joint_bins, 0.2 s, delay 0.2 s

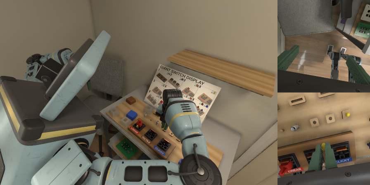R joints 145 57 -100 107 102 -94 50, 496 -303 98, 0 -1 -100, -1 -100 1, 8. L joints 145 71 -89 129 109 -101 61, 383 309 122, 0 0 -100, 0 -100 0, 110. Torso joints 296. Base. Camera 58 -479 658, 61 52 -60, 67 -74 5

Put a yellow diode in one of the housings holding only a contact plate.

130 128 122 145 127 136 143 13 128 128 128 128 128 128 128 255 128 128 128 128
